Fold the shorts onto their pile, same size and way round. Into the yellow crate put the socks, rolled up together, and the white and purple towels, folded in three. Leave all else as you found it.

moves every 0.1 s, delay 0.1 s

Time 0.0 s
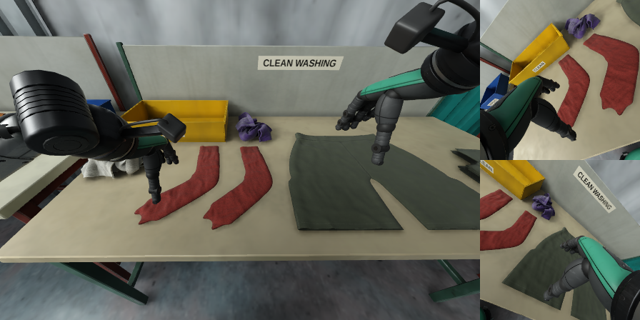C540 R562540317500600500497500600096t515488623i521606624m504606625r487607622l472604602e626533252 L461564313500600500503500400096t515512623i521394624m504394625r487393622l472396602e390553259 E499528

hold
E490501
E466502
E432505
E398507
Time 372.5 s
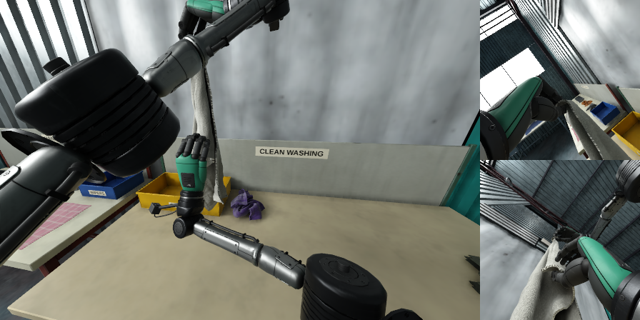C521 R472528361513453588494412454019t515529624i521562625m504562625r488560622l473562609e537565283 L473471370437569536560572465000t514461625i519447626m504450627r488453622l472451609e472502290 E509517

R500502500t500505500i500494500m500495500r500494500l500495500
Rt500505500i500494500m500495500l500495500
R500502500t500505500i500494500m500494500r500495500l500495500
R500502501t500505500i500494500m500494500r500495500l500495500
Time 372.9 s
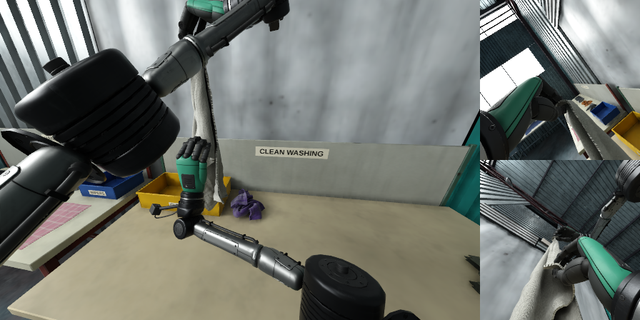C521 R472529361513453588494412454007t515534625i521556626m504556626r488553622l472556609e537565283 L473471370437569536560572465000t514461625i519447626m504450627r488453622l472451609e472502290 E509517

R500502501t500505500i500494499m500494500r500495500l500495500
R500502501t500507499i500493498m500494499
R500502500t500509499m500495499
R500502500t500511497i499493498m500497498
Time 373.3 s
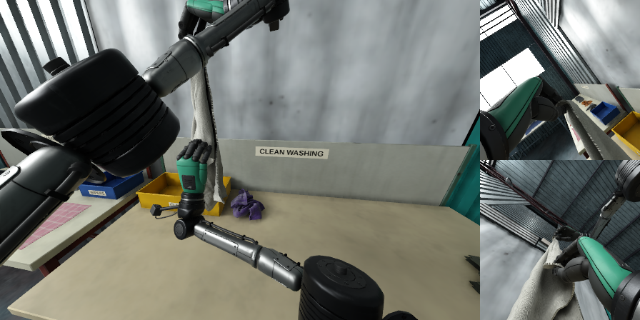C521 R472530362513453588494412454000t515536626i521553626m504550626r488547622l472550609e536565282 L473471370437569536560572465000t514461625i519447626m504450627r488453622l472451609e472502290 E509517

Rt501519493i498488496m501495497
R500501500t502526490i498484494m501492496
Rt502526490
hold
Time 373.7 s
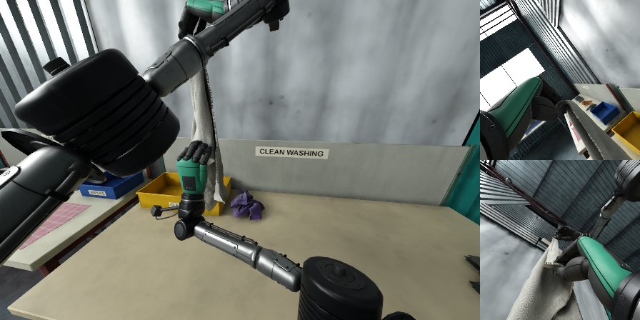C521 R472531362513453588494412454000t515537626i521552626m504550626r488547622l472549609e536566282 L473471370437569536560572465000t514461625i519447626m504450627r488453622l472451609e472502290 E509517

hold
hold
R501499496499499500500 L500500499500501499500
R503497491497498500500 L500500499499501498500
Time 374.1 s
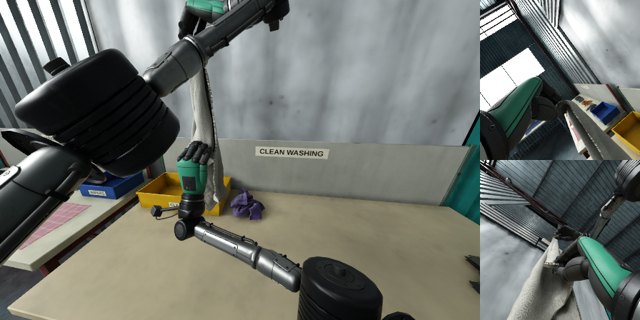C521 R472531362513453588494412454000t516537626i522552626m504549626r488547622l472549609e536566282 L472471370437569536560572465000t514461625i519447626m504450627r488453622l472451609e472502290 E509517

R506496485495496500500 L500501499498502498500
R508494481495494500500e534506506 L500502498498503498500
R510493477494493500500e537504505 L500503498498504497500
R511492476493493500500e537501504 L498504498498504496500
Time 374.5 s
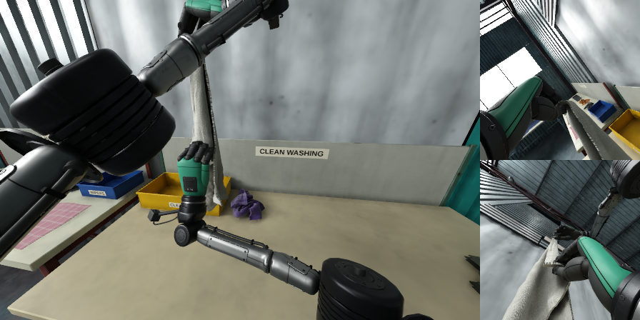C521 R474530357508459591496409459000t516537626i522552626m504549626r488547622l472549609e546568284 L473471370440572536561570462000t514461625i519447626m504450627r488453622l472451609e470503291 E509517

R512492476492493500500e536501501 L498504498497505496500e484498504
R512492476493492499500 L498504497497505496500
R513492477493492500500 L499504496497504496500
R514492479493492500500 L500504496498504496500
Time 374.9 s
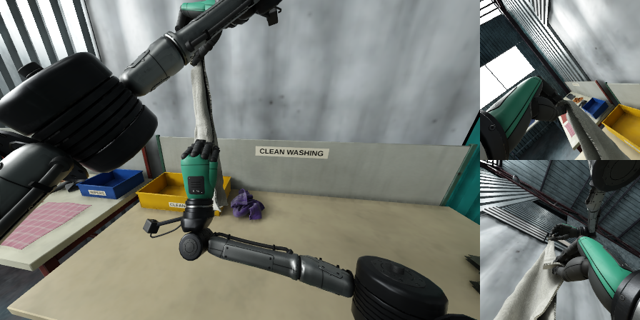C521 R478527348498469595499405469000t516537626i522552626m504549626r488547622l472549609e561569284 L472473369447576537562565456000t514461625i519447626m504450627r488453622l472451609e463503293 E509517

R515492482493492500500 L501503497498505496500e485495499
R515492484493493500500 L499505497497504496500e481488494
R516492486492493500500 L498505496497504496500e481488494
R516492487492492499500 L498506496497504496500e483493496
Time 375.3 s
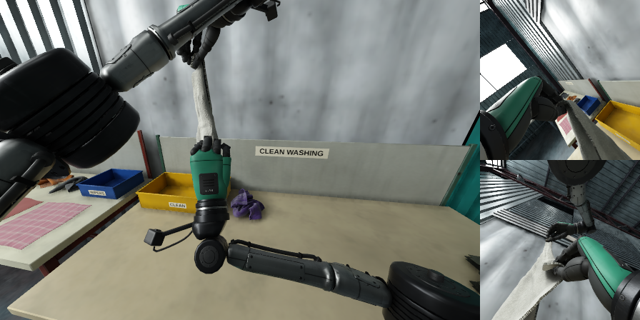C521 R483524340488479597502402479000t516536626i522551626m504548626r488547622l472549609e572570283 L472475368453580538562560450000t514461625i519447626m504450627r488453622l472451609e457501293 E509517

R518492489493493499500 L499505496497506497500e483497499
R519493491494494499500 L500506496496507498500e482500500
R520493493494494498500 L501506496496509498500e482502501
R521493493494494497500 L502506495497509497500
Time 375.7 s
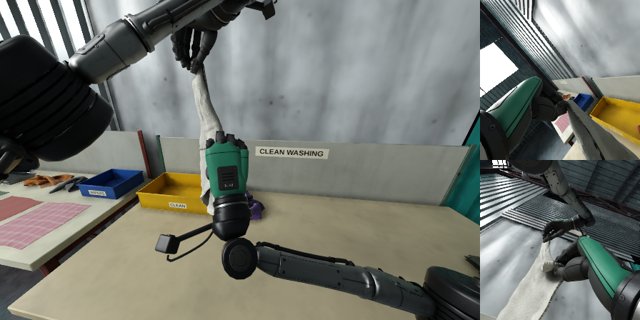C521 R490522336478489597503401490000t516536626i522551626m504548626r488547622l472549609e584569280 L472478367459583538561555443000t514462625i519447626m504451627r488453622l472451609e450499292 E509517

R522493492493494497500 L504506494497509497500
R523492492493494498500e533486486 L505506493497509498500
R524492492494494498500 L506506493497509498500
R525492493494494497500 L506506492497508498500
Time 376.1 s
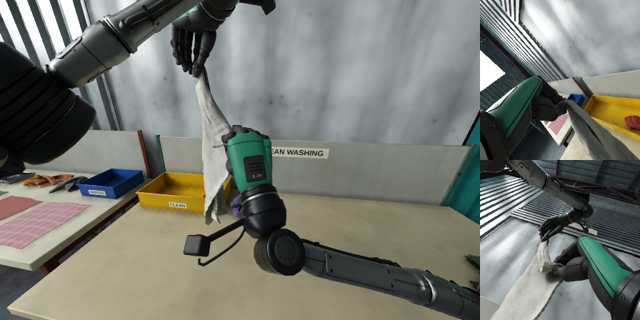C521 R499519332469500595499400499000t516536626i522551626m504548626r488547622l472549609e596565275 L474481365467586539554551433000t514462625i519447626m504451627r488453622l472451609e444501293 E509517

R525494493493494497500 L506507492497508498500
R525493494493494497500 L507507492496509498500
R524493494494494497500e531478474 L508507492496509498500
R524492494494494497500e529476472 L508507491497509498500
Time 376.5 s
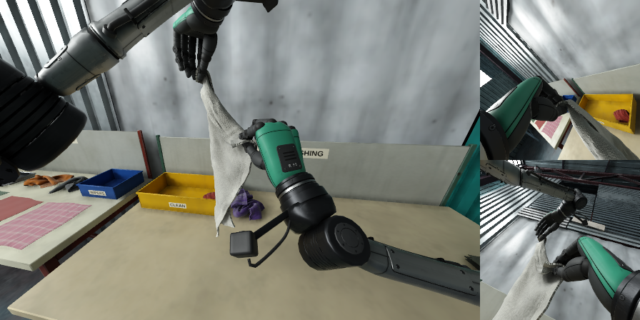C521 R509517330461510592495400508000t516536626i522551626m504548626r488547622l472549609e610559266 L477484362474589539547547425000t515462625i519447626m504451626r488453622l472451609e439503294 E509517

R525492495493494498500 L508507491497509498500e490503500
R524493495493494498500 L507507491497508497500e490502499
R521493496494494497500e522470468 L507507491497508498500e490501498
R518494497494494497500e520456466 L505507491497508498500e490502499
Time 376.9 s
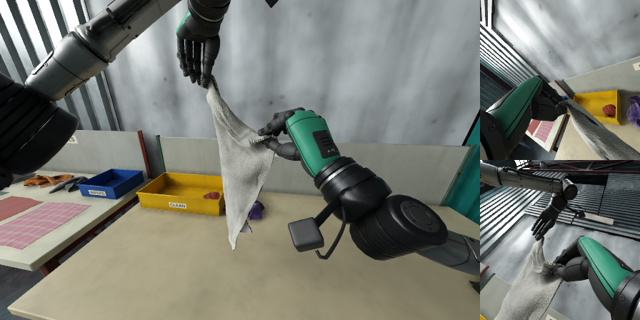C521 R518515327454519587491402517000t515536626i522551626m504548626r488547622l472549609e621551254 L481487358482591538538542418000t515462625i519447626m504451626r488453622l472451609e436504294 E509517

R518493498495495497500e515450464 L505506491497508499500e489500497
R519492498495496497500e511456463 L504506491496508499500e489498496
R520492498495496496500e507465465 L505507491496510499500e487498495
R521491499494496496500e504472467 L506508490495511499500e486498494
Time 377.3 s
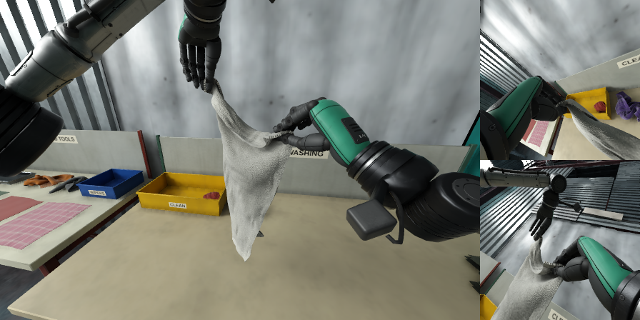C521 R525512326448527581485404523000t515536626i522551626m504548626r488547622l472549609e627533240 L483490355488593536529538412000t515462625i519447626m504451626r488453622l472451609e431504293 E509517

R521491500494496495500e503479470 L506509489495511499500e486499494
R521490501494496495500e501485474 L506509488495511499500
R520490501494495495500e501489478 L506509488495512499500
R521490502494496495500e500492482 L506510487495512500500
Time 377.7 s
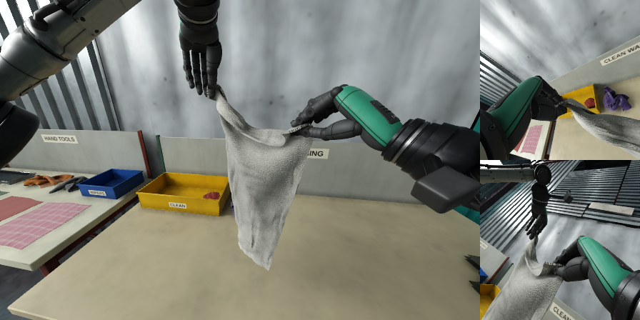C521 R534509326445536575478407529000t515536626i522551626m504548626r488547622l472549609e629524228 L486494350494595531516532407000t515462625i519447626m504451626r488453622l472451609e426504291 E509517

R520490503495496495500e500493486 L506509487495512500500
R520490503495496496500 L506510486495512499500
R519490503495496496500 L506510486495511499500
R517491504495496496500 L505509487496510500500
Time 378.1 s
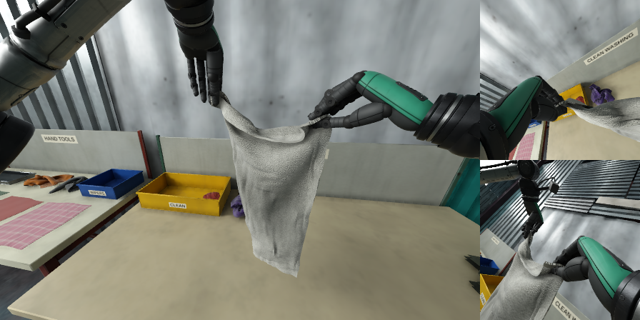C521 R542506326443545569471411534000t515536626i522551626m504548626r488547622l472549609e629522222 L489498345499597525499525403000t515462625i519447626m504451626r488453622l472451609e422508292 E509517

R514492504495496496500e500500501 L505508489496509500500
R511494503496497497500 L504505491497507499500
R508496502 L503504494498505499500
L501501497499502500500
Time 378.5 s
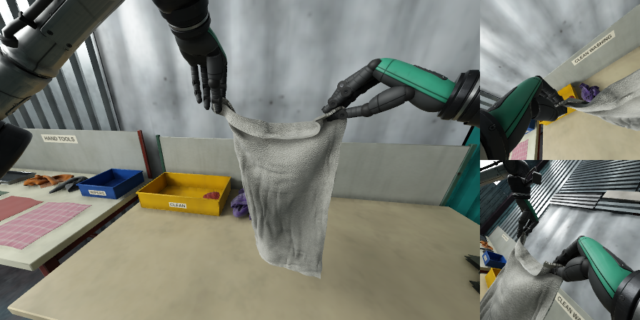C521 R548503327442553562464415539000t515536626i522551626m504548626r488547622l472549609e629521222 L491501340503598520487521403000t515462625i519447626m504451626r488453622l472451609e420510292 E509517

R501499500 L500500498
hold
hold
hold
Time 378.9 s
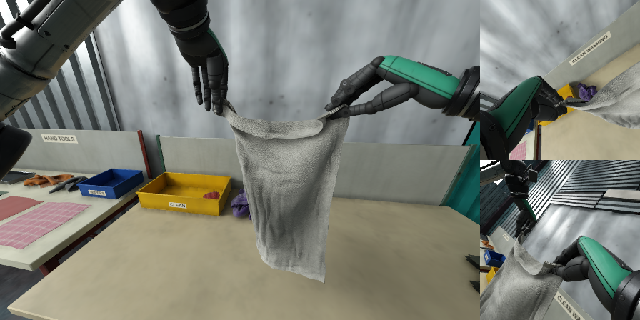C521 R549502328442553562464415539000t515536626i522551626m504548626r488547622l472549609e629521222 L492502339503598520486520403000t515462625i519447626m504451626r488453622l472451609e420511292 E509517

hold
hold
hold
hold
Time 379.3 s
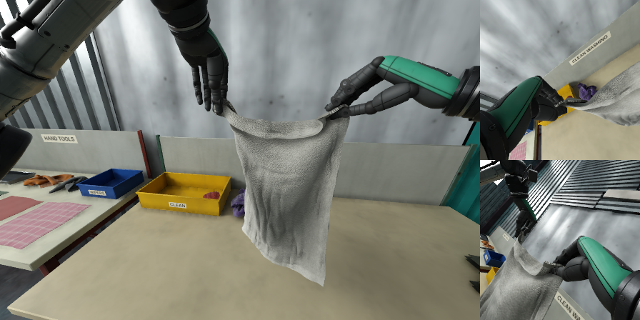C521 R549502328442553562464415539000t515536626i522551626m504548626r488547622l472549609e629521222 L492502339503598519486520403000t515462625i519447626m504451626r488453622l472451609e420511292 E509517

L500500500
hold
hold
hold
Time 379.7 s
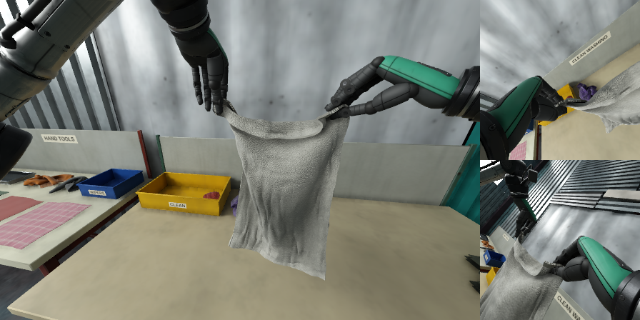C521 R549502328442553562464415539000t515536626i522551626m504548626r488547622l472549609e629521222 L492502339503598520486520403000t515462625i519447626m504451626r488453622l472451609e420511292 E509517

hold
hold
hold
hold
